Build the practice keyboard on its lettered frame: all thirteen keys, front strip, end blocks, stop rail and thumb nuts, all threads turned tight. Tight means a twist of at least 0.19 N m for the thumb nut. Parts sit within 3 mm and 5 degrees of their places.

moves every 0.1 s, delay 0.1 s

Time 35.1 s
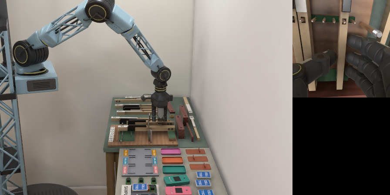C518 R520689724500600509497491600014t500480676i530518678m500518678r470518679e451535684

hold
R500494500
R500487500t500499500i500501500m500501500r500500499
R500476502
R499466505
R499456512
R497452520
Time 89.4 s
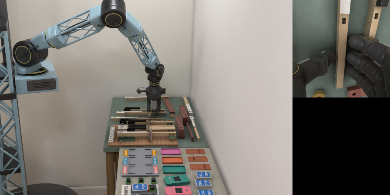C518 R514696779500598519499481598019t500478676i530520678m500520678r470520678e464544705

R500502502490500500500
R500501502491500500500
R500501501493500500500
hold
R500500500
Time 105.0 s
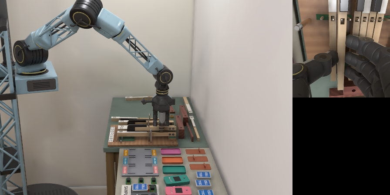C518 R521684693500600509500491600005t500485675i530513678m500514677r470514678e439538662

R499501500500500495500
R499501500
hold
hold
hold
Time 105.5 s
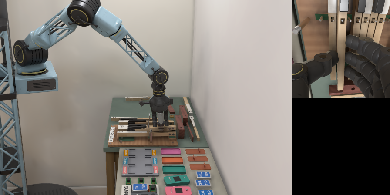C518 R521684693506599510499490600005t500485675i530513678m500514677r470514678e437536661

R500500501t500520490i500487494m500488495r500488495
Rt500507497i500495498m500496498r500496498
Rt500499500i500501500m500501500r500501500
hold
Ri500501500m500501500r500501500
Rt500500499i500501500m500501500r500501500
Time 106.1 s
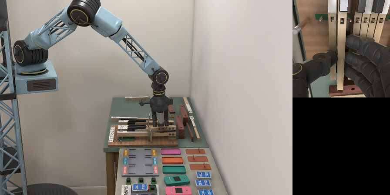C518 R521684693506599510499490600010t500482676i530515678m500515678r470516678e437536661

Rt500499500i500501500m500502500r500502500
hold
Rt500499500
Ri500502500
Rt500499500
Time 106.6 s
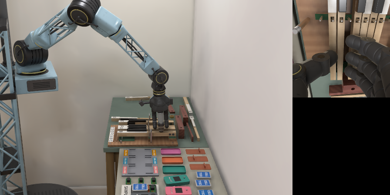C518 R521684693506599510499490600013t500481675i530516678m500517678r470518678e437536661

Rt500499500
hold
R500499500
R500495501e497499497
R500491505t500498501i500502500m500502501r500501500
R500491518
R500494534501499500500t500498500m500501500
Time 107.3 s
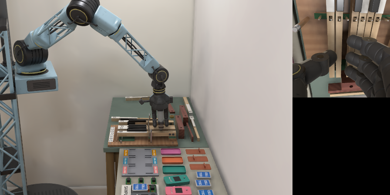C518 R520682695506599510499490600015t500480676i530518678m500518678r470518678e436536661

R501496549t500499500
R501497555502499501500
R501498560502498501500
R501499560502498501500e517500526
R501498561502498501500e517501527
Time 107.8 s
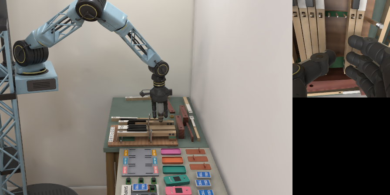C518 R521680721505599512497488599016t500479676i530519678m500518678r470519678e443532673

R501499560e517502528
R501499560502498501500
R501499561
R501499560502498501500
R500500560
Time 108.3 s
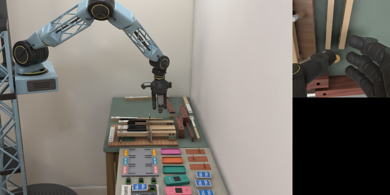C518 R522680756503599515494485599016t500479676i530519678m500519678r470519678e454534692

R500500560502498501500
R501499560e516509531
R501500560502499500500e515511531
R501501560502498500500e514511533
R501501561502498501500e514512535
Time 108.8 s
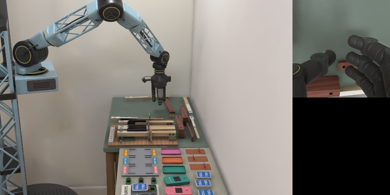C518 R522680788501598518491482598016t500479676i530519678m500519678r470519678e462538710

R501500561502498501500
R500501560502499501500
R501502560502499500500
R501502560502498500500
R501503560502498500500
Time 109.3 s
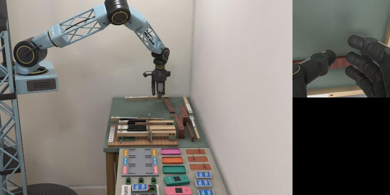C518 R522680816499598520489480597016t500479676i530519678m500519678r470519678e467544726

R501504559502499501500e508522537
R500506558502499501500e508525536
R501508551502499500500
R501509542502499499500
R500510527
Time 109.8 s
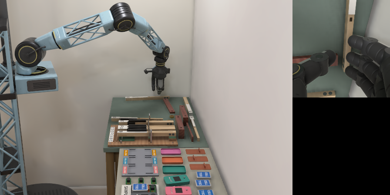C518 R523683846497597523487477596016t500479676i530519678m500519678r470519678e471555746

R500509514501499500500
hold
hold
hold
R500500500
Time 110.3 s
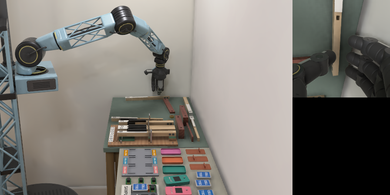C518 R523686851496597524486476596016t500479676i530519678m500519678r470519678e472560752

R500501500
R500503500
R500506500
R500512500
R500516500
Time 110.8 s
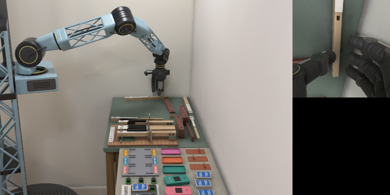C518 R523688852497597524486476596016t500479676i530519678m500519678r470519678e472561752

R500516500
R501513500
R500510499
R500508499
R499505500
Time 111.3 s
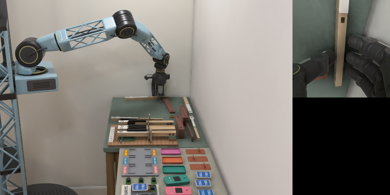C518 R523695851496597524486476596016t500479676i530519678m500519678r470519678e473566754

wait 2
Rt500502500i500497500m500499500r500498500
Rt500501500i500499500m500499500r500499500
Rt500507498i500496499m500497499r500496499
Rt500514494i500492497m500492497r500492497
Rt500520491i500489496m500489496r500489496
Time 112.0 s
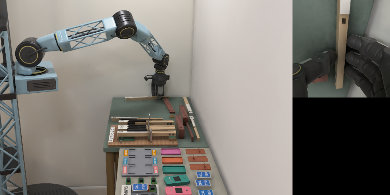C518 R523696851497597524486476596012t500482675i530517678m500517678r470517678e473566754

Rt500514494i500492497m500492498r500492497
R500499499
R499499498
R496499497t500513495
R493499496m500494498r500493498
R490499494t500512495
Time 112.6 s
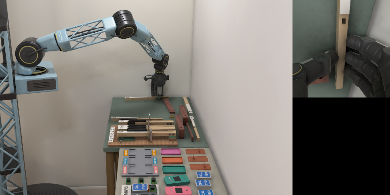C518 R522696851497597524486476596009t500483675i530516678m500515677r470515677e473565753

R488499493i500493498r500494498
R488499493i500494498
R490499495t500511496
R493500497m500495498
Rt500510496r500495498
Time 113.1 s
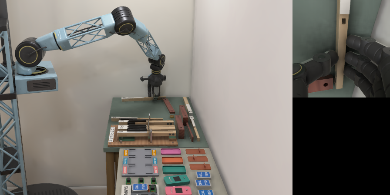C518 R516696848497597524486476596009t500483675i530516678m500515677r470515678e472561751

Ri500495498
hold
Rt500509496
Rt500507498i500496499m500497499r500496499
Rt500502499i500499499m500499499r500499499
Rt500499500i500501500m500501500r500501500
hold
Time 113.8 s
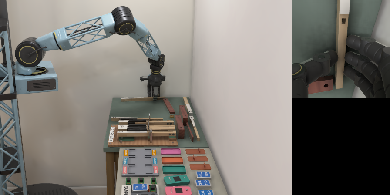C518 R516696847497597524486476596010t500482675i530516678m500516677r470516678e472561751

Ri500501500m500501500r500501500
Rt500499500i500501500m500501500r500501500
Rt500498500i500502500m500502500r500502500
hold
Ri500502500r500502500
Rt500499500m500501500
Rt500499500
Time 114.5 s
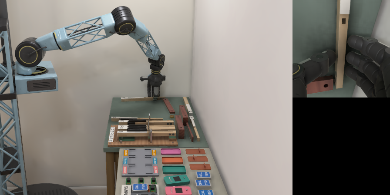C518 R516696847497597524486476596017t500479676i530520678m500519677r470519678e472561751

Rt500498500i500501500m500501500r500501500
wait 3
R500494499
R500488499t500501500i500499500r500499500e498493496
R500478500499500500500t500502499e496487496
R499473500497500500500t500501500e494483502
R500480502491500499500t500502500i500499500m500499500e491484520
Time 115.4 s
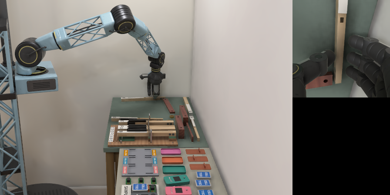C518 R516691847497597524486476596018t500478675i530520678m500520678r470519678e471558750

R500492504486500498500t500507498i500497499m500497499r500497499e490491536
R500500505487500498500t500511496i500494498m500495498r500495498
R500501503491500498500t500499500i500500501m500501500r500501500
Rt500495502i500502501m500502501r500502501
hold
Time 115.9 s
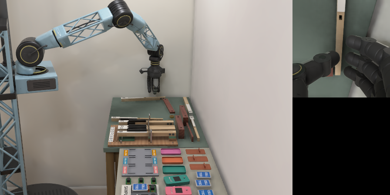C518 R516686848499600507486493599008t500485673i530516677m500517676r470516677e467553762

Rm500501501
hold
hold
R500503500
R500508500
R500514500
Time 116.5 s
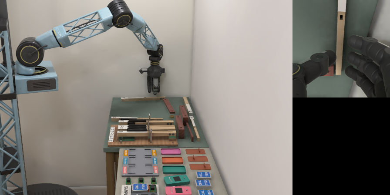C518 R516686848500600506485495599017t500479676i530519678m500519678r470519678e467553763

R500518500
R499517499
R500514499
R500511500500500500500
R500509500
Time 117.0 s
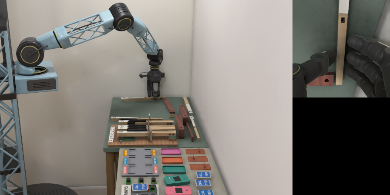C518 R516694848500600505485495599017t500479676i530519678m500519678r470519678e468558765

hold
hold
Rt500501500i500498500m500499500r500499500
Rt500505500i500495500m500495500r500496500
R500500500i500495500
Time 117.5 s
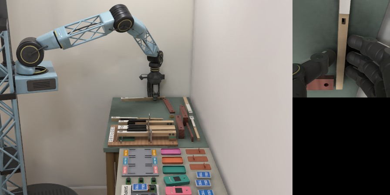C518 R516697848500600505485495599016t500479676i530518678m500519678r470518678e468559765

Rt500505500i500495500m500495500r500496500
Rt500499500i500500499m500499500r500499500
Rt500511496i500494498m500495498r500495498
Rt500522489i500488495m500489495r500489495
Rt500530484i500484493m500485493r500485493
Rt500528485r500485494
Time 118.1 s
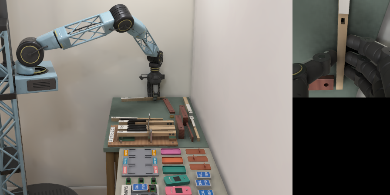C518 R516697848500600505486495599008t500483676i530515678m500515678r470515678e468559765

Ri500484493m500485494
Ri500484494
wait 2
R500494500
R500487500
R500477498
R500470493
